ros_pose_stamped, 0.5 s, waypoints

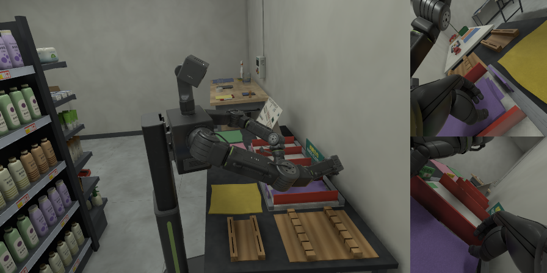R 638 -88 76, 8 28 -96, 24 93 29, 19, tips 13 24 104, 18 55 105, 3 55 105, -10 55 102, -23 57 91. L 458 -47 74, 0 0 -100, 24 97 0, 19, tips 12 -24 104, 18 -55 105, 3 -55 105, -11 -55 102, -23 -57 92. Base. Camera -88 -1069 782, 18 91 -37, 97 -23 -10
right_pose: {position: {x: 0.6383, y: -0.0879, z: 0.0756}, orientation: {x: 0.125, y: 0.981, z: 0.145, w: 0.022}}
right_gripper: {position: 0.0187}
right_thumb: {thumb_x: 0.0128, thumb_y: 0.0236, thumb_z: 0.1042}
right_index: {index_x: 0.0177, index_y: 0.0549, index_z: 0.1055}
right_middle: {middle_x: 0.0034, middle_y: 0.0550, middle_z: 0.1055}
right_ring: {ring_x: -0.0103, ring_y: 0.0547, ring_z: 0.1017}
right_little: {little_x: -0.0233, little_y: 0.0566, little_z: 0.0915}
left_pose: {position: {x: 0.4584, y: -0.0469, z: 0.0736}, orientation: {x: -0.122, y: -0.993, z: 0.001, w: 0.000}}
left_gripper: {position: 0.0188}
left_thumb: {thumb_x: 0.0124, thumb_y: -0.0237, thumb_z: 0.1041}
left_index: {index_x: 0.0177, index_y: -0.0549, index_z: 0.1052}
left_middle: {middle_x: 0.0033, middle_y: -0.0551, middle_z: 0.1052}
left_ring: {ring_x: -0.0109, ring_y: -0.0550, ring_z: 0.1022}
left_little: {little_x: -0.0229, little_y: -0.0568, little_z: 0.0921}
base: {forward: 0.0000, left: 0.0000, turn_left: 0.000}

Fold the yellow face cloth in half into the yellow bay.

right_pose: {position: {x: 0.6064, y: -0.0893, z: 0.1154}, orientation: {x: 0.125, y: 0.982, z: 0.138, w: 0.020}}
right_gripper: {position: 0.0190}
right_thumb: {thumb_x: 0.0128, thumb_y: 0.0230, thumb_z: 0.1045}
right_index: {index_x: 0.0180, index_y: 0.0555, index_z: 0.1055}
right_middle: {middle_x: 0.0033, middle_y: 0.0560, middle_z: 0.1047}
right_ring: {ring_x: -0.0102, ring_y: 0.0547, ring_z: 0.1017}
right_little: {little_x: -0.0233, little_y: 0.0568, little_z: 0.0915}
left_pose: {position: {x: 0.4273, y: -0.0461, z: 0.1143}, orientation: {x: -0.118, y: -0.993, z: 0.005, w: 0.005}}
left_gripper: {position: 0.0186}
left_thumb: {thumb_x: 0.0124, thumb_y: -0.0238, thumb_z: 0.1041}
left_index: {index_x: 0.0177, index_y: -0.0551, index_z: 0.1053}
left_middle: {middle_x: 0.0033, middle_y: -0.0549, middle_z: 0.1051}
left_ring: {ring_x: -0.0109, ring_y: -0.0550, ring_z: 0.1021}
left_little: {little_x: -0.0228, little_y: -0.0568, little_z: 0.0921}
base: {forward: 0.0000, left: -0.0002, turn_left: 0.000}
